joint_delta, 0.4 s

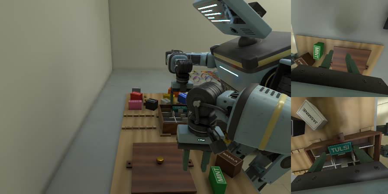R joints 107 41 -86 137 86 -93 6, 323 -139 101, 1 0 -100, -100 0 -1, 87. L joints 119 77 -91 121 93 -93 128, 400 379 141, 0 0 -100, 99 -11 0, 40. Torso joints 436. Base. Camera 559 754 511, -4 -92 -39, -100 4 2

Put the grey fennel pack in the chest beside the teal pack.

R503619522445517499339493 B500500500
